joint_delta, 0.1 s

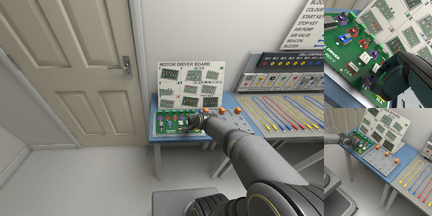R joints -7 -15 -13 136 2 16 -6, 430 -21 40, 9 0 -100, 100 -3 9, 0, tips 14 34 90, 16 42 91, 5 38 53. Torso joints 370. Base. Camera 22 154 550, 74 -5 -67, -6 -100 0

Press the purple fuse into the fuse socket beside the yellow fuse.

R494513494507506483494501t502511494i502491494m500500500 B500500500
